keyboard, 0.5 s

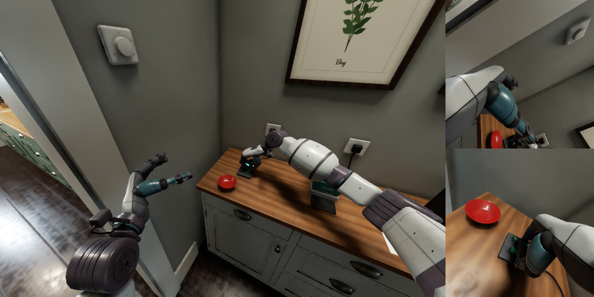R 152 567 667, 0 100 0, -87 0 50, 0, tips 24 48 133, 28 65 136, 9 54 91. L -156 296 360, 67 -8 74, 74 -4 -68, 119, tips 21 13 152, 30 -130 154, 6 -130 154. Camera 607, 0 54 84, 100 0 0

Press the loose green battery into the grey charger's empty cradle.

R> f16 thumb 2 13 -7 index 3 -12 -9 middle 0 0 -4
